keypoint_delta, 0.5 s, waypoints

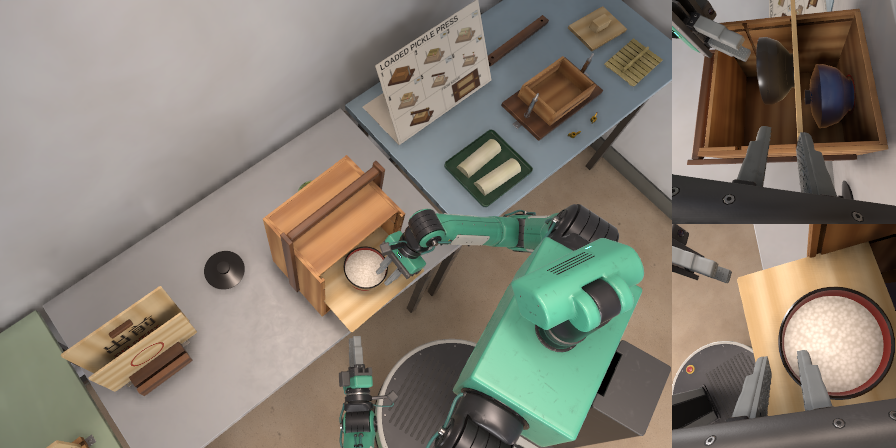R 143 1538 520, -42 86 -28, -58 -1 82, 26. L 64 1612 361, -5 -6 100, -26 96 4, 26. Base. Camera 1765, 1 92 40, 100 -1 0

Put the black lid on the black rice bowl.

R584539555476500519491498528 L425482465511465503558497493 B500500500
